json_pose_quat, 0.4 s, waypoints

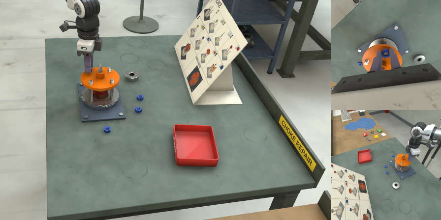R 646 -81 128, 0 0 -100, 49 87 0, 21. Base. Camera 327 -1217 896, 38 68 -62, 90 -42 10
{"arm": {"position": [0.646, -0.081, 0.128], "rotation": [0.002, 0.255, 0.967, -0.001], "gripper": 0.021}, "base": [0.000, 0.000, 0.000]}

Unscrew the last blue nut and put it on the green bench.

{"arm": {"rotation": [0.002, -0.217, 0.976, 0.000], "gripper": 0.000}}
